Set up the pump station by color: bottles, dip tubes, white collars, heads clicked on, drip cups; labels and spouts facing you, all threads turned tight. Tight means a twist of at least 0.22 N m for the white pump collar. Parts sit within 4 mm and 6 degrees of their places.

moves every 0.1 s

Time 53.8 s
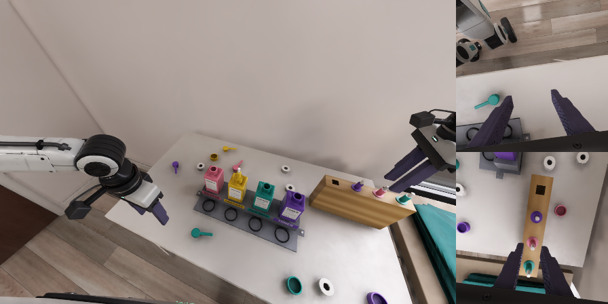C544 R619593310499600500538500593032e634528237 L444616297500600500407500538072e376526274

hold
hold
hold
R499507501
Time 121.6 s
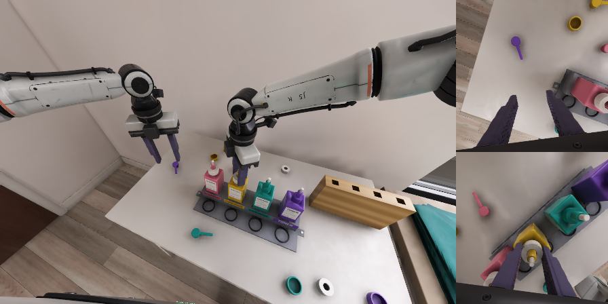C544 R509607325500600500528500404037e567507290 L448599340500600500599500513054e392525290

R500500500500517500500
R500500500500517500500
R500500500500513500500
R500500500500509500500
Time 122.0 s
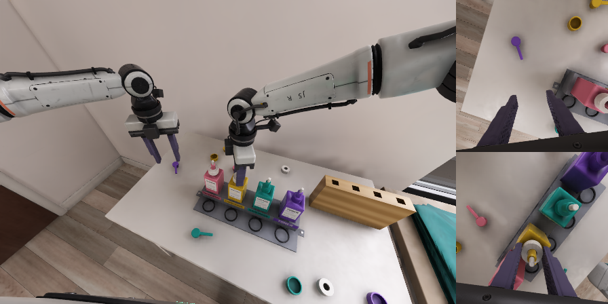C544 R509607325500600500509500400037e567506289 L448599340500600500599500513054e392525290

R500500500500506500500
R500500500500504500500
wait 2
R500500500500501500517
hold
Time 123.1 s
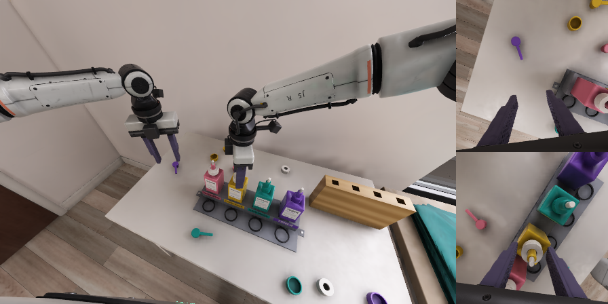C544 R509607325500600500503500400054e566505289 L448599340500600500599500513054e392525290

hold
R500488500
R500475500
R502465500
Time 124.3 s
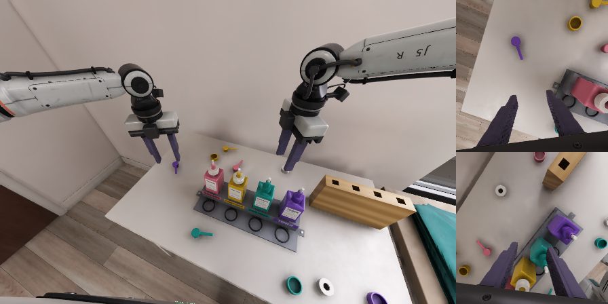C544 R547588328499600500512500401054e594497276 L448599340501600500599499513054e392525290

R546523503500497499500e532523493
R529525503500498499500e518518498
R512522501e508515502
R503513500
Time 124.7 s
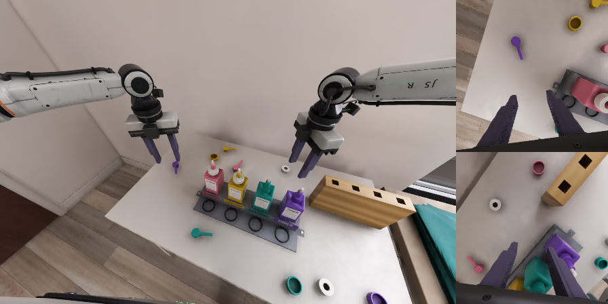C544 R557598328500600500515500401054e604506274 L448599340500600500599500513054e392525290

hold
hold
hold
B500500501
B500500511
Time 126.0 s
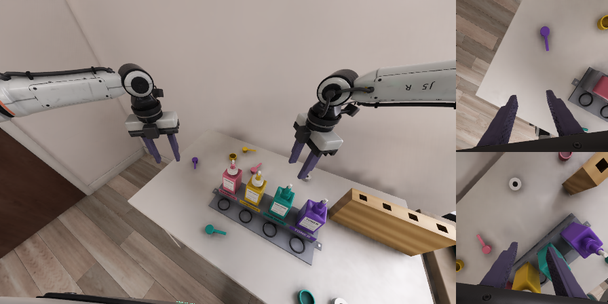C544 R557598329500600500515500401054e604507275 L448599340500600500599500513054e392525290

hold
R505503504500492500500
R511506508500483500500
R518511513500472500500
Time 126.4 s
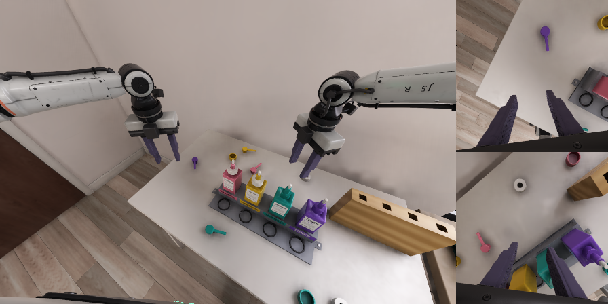C544 R559599330500600500523500403054e605508275 L448599340500600500599500513054e392525290

R523515517500463500500
R525520519500459500500
R526524520500457500500
R526529520500456500500
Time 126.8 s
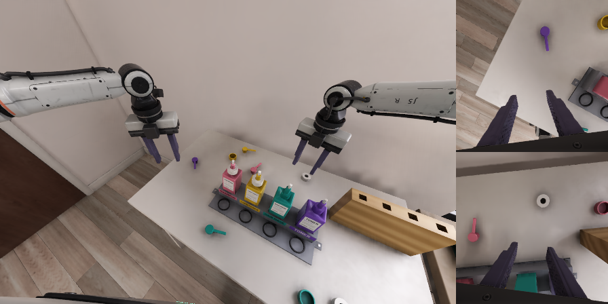C544 R571608338500600499577500437054e607518277 L448599340500600500599500513054e392525290

R526532519501457500500
R525535519501457500500
R526537520501457500500e493525508
R524537519501459500500
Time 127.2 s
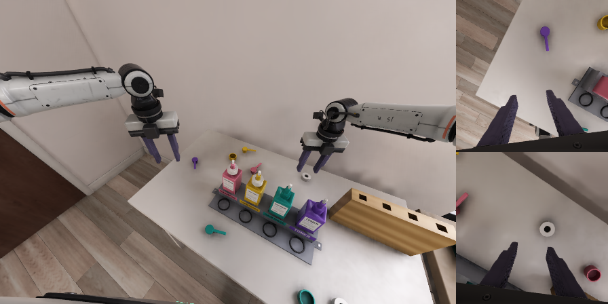C544 R582624347500600499600500497054e605530281 L448599340500600500599500513054e392525290

R522535518501462500500
R516528512501473500500
R509519507501485499500
R503509504501493499500
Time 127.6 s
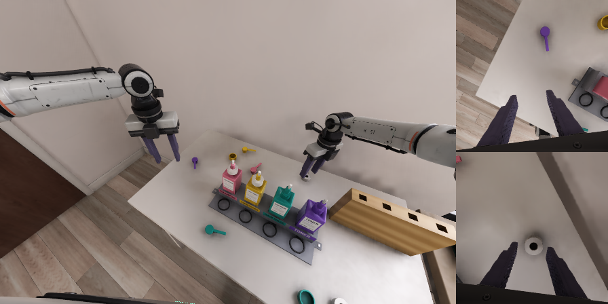C544 R590636352500600499592500538054e600541284 L448599340500600500599500513054e392525290

hold
hold
R500500500
R500501500
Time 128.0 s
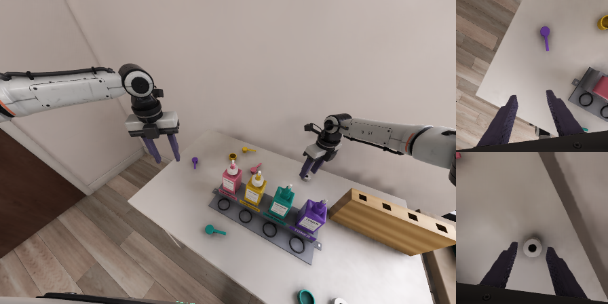C544 R590637353500600500592500540054e600541284 L448599340500600500599500513054e392525290

R501508500
R501515500
R500517500
R500515500
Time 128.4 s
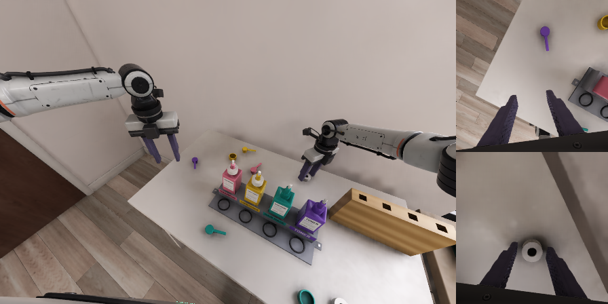C544 R590643353500600500592500540054e599544284 L448599340500600500599500513054e392525290

R501509500
hold
hold
hold
R500500500500500500480
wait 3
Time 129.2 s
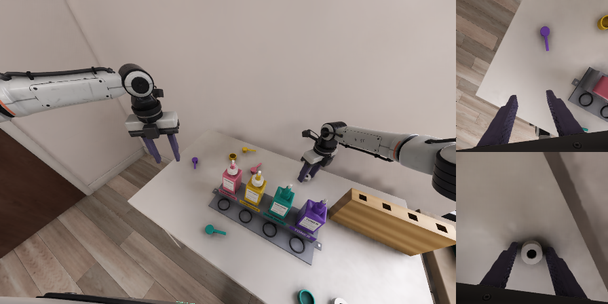C544 R590644353500600500592500540054e598546285 L448599340500600500599500513054e392525290

hold
hold
hold
hold
R500493500500499500500
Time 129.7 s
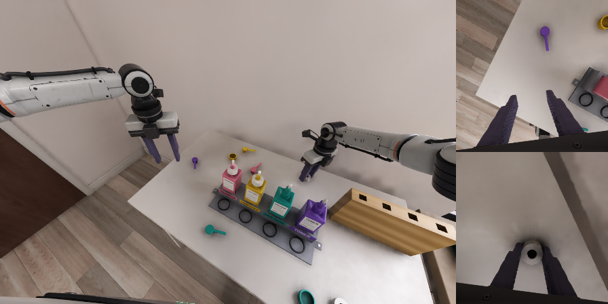C544 R590644353500600500592500540037e598546285 L448599340500600500599500513054e392525290

R499482499500499500495
R495468496500494500500
R489456489500484500500
R482452482499474501500
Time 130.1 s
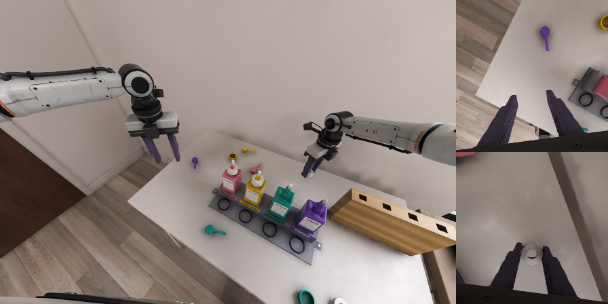C544 R588631350501600501586499551037e604537282 L448599340500600500599500513054e392525290

R475456476499465501500
R471461473499459500500e513473487
R470465471499457500500e510476488
R469467470499457500500
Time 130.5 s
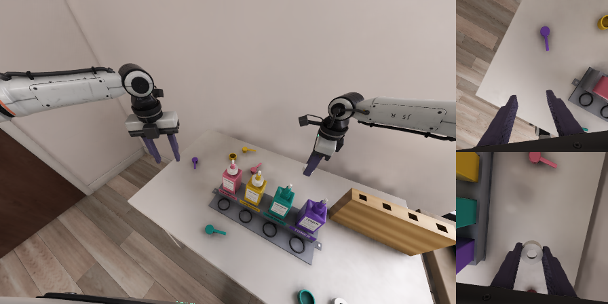C544 R576613339500600501543499590037e611524275 L448599340500600500599500513054e392525290

R469467470499456500500
R469467471498456500500
R468468471498456500500
R468468470499456500500e499485496
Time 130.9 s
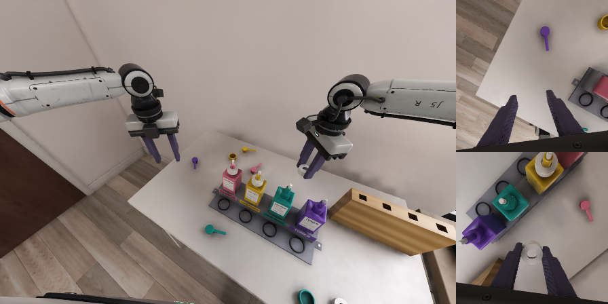C544 R562598326501600501477500597037e612518272 L448599340500600500599500513054e392525290

R469468470499457501500e497483497
R470472472499459501500
R473482475499462500500
R480495481499471500500
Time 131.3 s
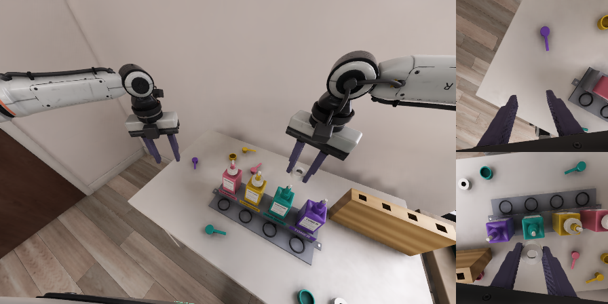C544 R549587314500600501424500565037e611512271 L448599340500600500599500513054e392525291

R488509489499483500500
R495513495499493500500
R498507499
R499501500500500501500
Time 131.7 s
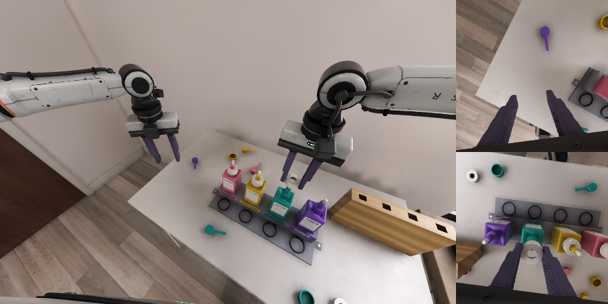C544 R545590311500600499414501552037e610514273 L448599340500600500599500513054e392525290

hold
R501500500
R501505501
R501514501
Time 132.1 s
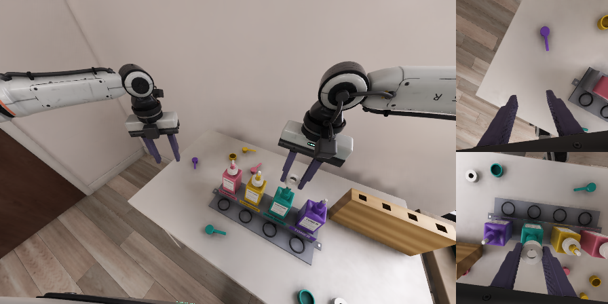C544 R546591311500600500414500552037e610515273 L448599340500600500599500513054e392525290

R501521500
R500523500
R500521500e498505503
R500518500
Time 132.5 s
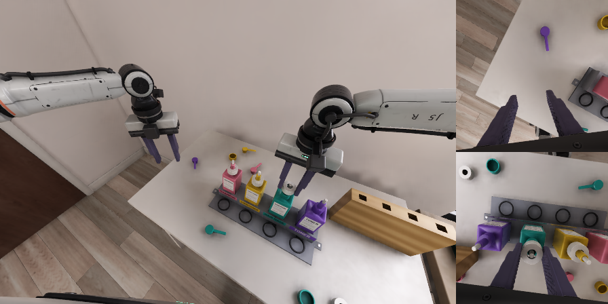C544 R546601311500600499415500552037e610518274 L448599340500600500599500513054e392525290

R500514500
R500511500
R500508500
hold
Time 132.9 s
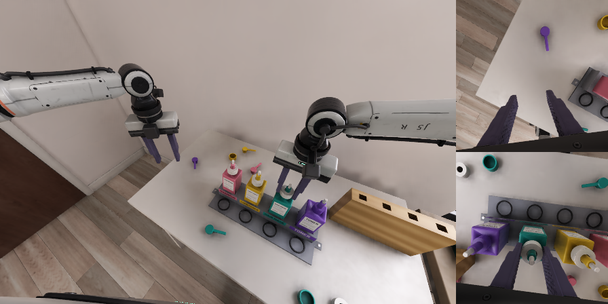C544 R546605311500600500415500552037e610520275 L448599340500600500599500513054e392525290

hold
hold
R501502500500524500500
R501502500500549499500
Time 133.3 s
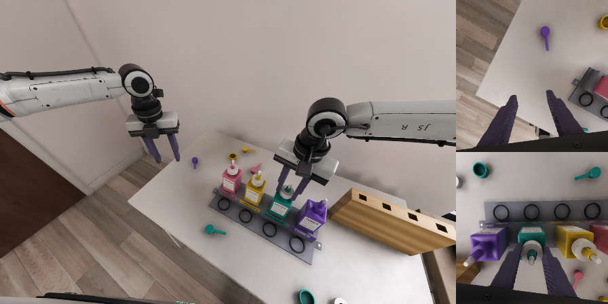C544 R546605311500600500430500572037e610520275 L448599340500600500599500513054e392525291

R500502500500557499500e497494501
R501502500500557500500
R501502500500557500500
R500502500500558500500
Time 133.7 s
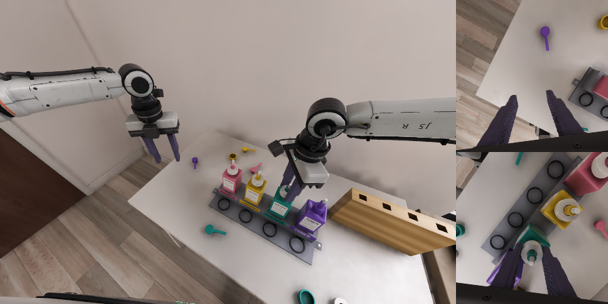C544 R546605311500600500510500600037e609518275 L448599340500600500599500513054e392525291

R500502500500558500500e497495501
R500502500500558500500
R500502500500558500500
R500502500500557500500e497494500
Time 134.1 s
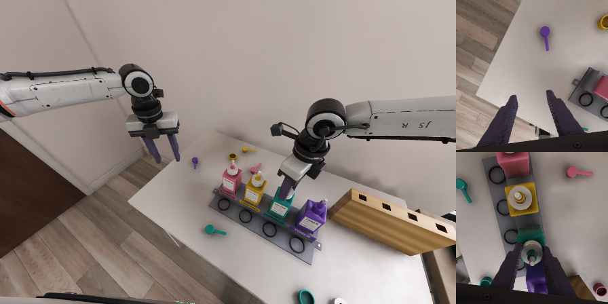C544 R546606311500600500583500556037e608517275 L448599340500600500599500513054e392525291

R500502500500557500500
R500502500500558500500
R500502500500558500500e498494500
R500502500500558500500
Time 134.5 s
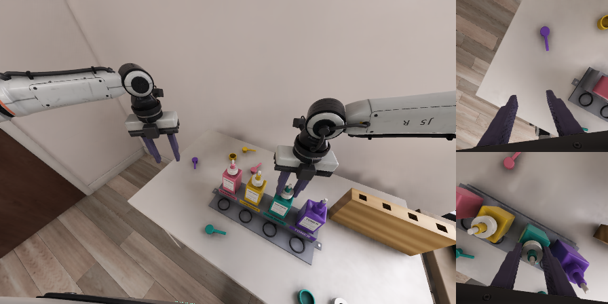C544 R546606311500600500596500472037e607514275 L448599340500600500599500513054e392525290

R500502500500558500500
R500502500500557500500e497493500
R500502500500557500500
R500502500500558500500
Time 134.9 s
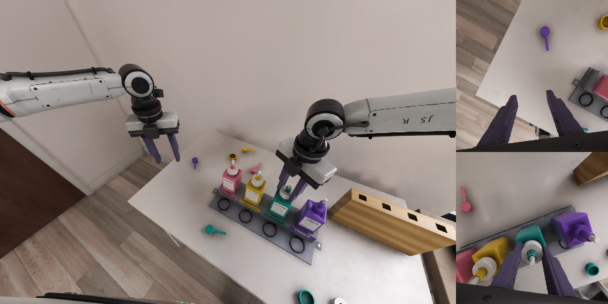C544 R546606311500600500551500414037e606511275 L448599340500600500599500513054e392525291

R500502500500558500500e497492499
R500502500500554500510
R500502500500533500500
R500502500500512500500
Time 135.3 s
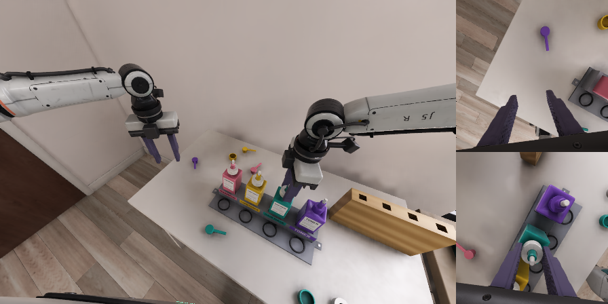C544 R546606311500600500480500402037e604508275 L448599340500600500599500513054e392525291

hold
hold
hold
R500499500500496500500
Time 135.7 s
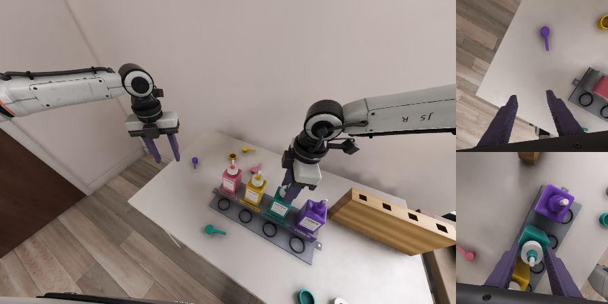C544 R546606311500600500479500402047e604508275 L448599340500600500599500513054e392525290

R500499500500476500500
R500500500500455500500
R500500500500446500500e504505499
R501500500500445500500
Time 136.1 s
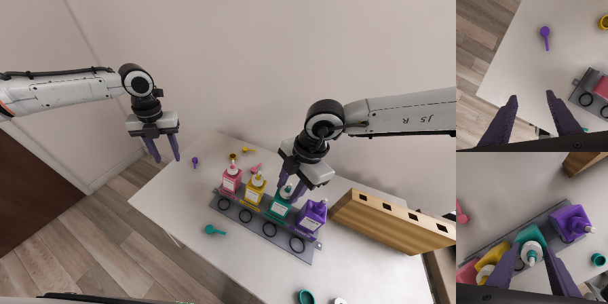C544 R546606311500600500545500411047e605510275 L448599340500600500599500513054e392525290

R500500500500445500500
R500500500500445500500
R500500500500444500500e503504500
R500500500500444500500
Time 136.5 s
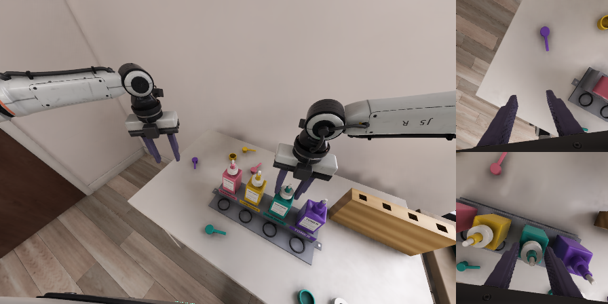C544 R546606311500600500597500475047e607513275 L448599340500600500599500513054e392525290

R500500500500445500500
R500500500500445500500
R500500500500445500500e501504500
R500500500500445500500
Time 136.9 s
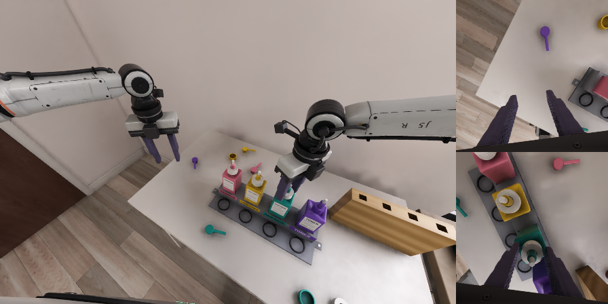C544 R546606311500600500583500556047e608516275 L448599340500600500599500513054e392525290

R500500500500444500500
R500500500500444500500e500504501
R500500500499445500500
R500500500499445500500
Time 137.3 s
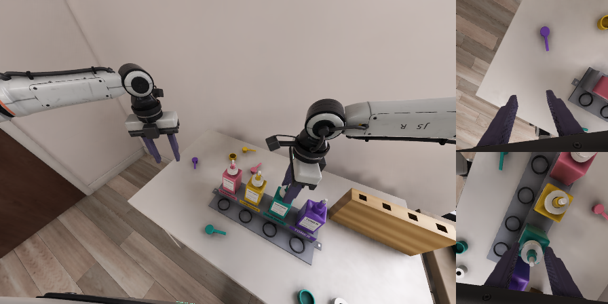C544 R546606311500600500522500598047e609518275 L448599340500600500599500513054e392525290

R500500500500445500500e503504499
R500500500500444500500
R500500500500444500500
R500500500500445500500e501503500
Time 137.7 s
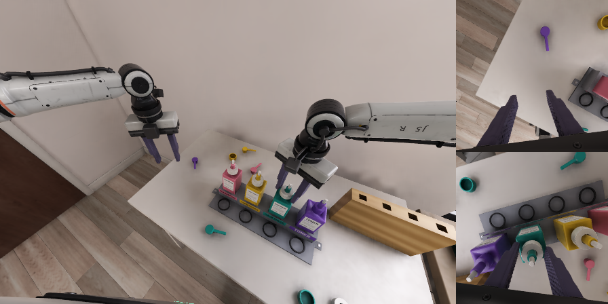C544 R546606311500600500441500581047e610520275 L448599340500600500599500513054e392525290

R500500500500445500500
R500500500500448500487
R500500500500468500500
hold
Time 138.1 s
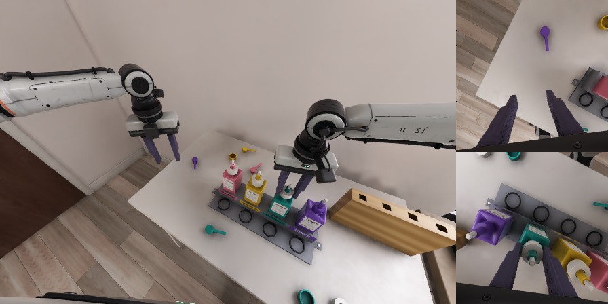C544 R546606311500600500403500523037e610522275 L448599340500600500599500513054e392525290

R500500500500499500500
hold
hold
R500500500500524500495e498495500
R500500500500547500500
